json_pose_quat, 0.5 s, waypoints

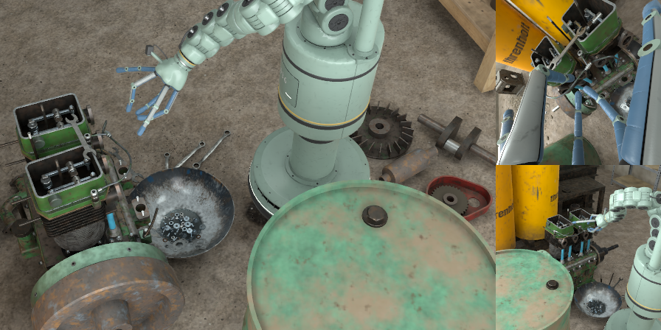R 609 3 786, 73 3 -68, -68 11 -73, 25, tips 0 -23 191, 138 -45 166, 10 14 191, -10 14 191, -138 -45 166. Camera 847 1316 2221, -25 -56 -79, -93 37 3
{"arm": {"position": [0.609, 0.003, 0.786], "rotation": [0.305, -0.616, 0.679, -0.257], "gripper": 0.025, "thumb": [0.000, -0.023, 0.191], "index": [0.138, -0.045, 0.166], "middle": [0.010, 0.014, 0.191], "ring": [-0.010, 0.014, 0.191], "little": [-0.138, -0.045, 0.166]}}

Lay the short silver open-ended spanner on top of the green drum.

{"arm": {"position": [0.738, -0.011, 0.757], "rotation": [0.385, -0.639, 0.572, -0.342], "thumb": [0.000, -0.018, 0.192], "middle": [0.011, 0.015, 0.191], "ring": [-0.011, 0.016, 0.192], "little": [-0.139, -0.045, 0.166]}}
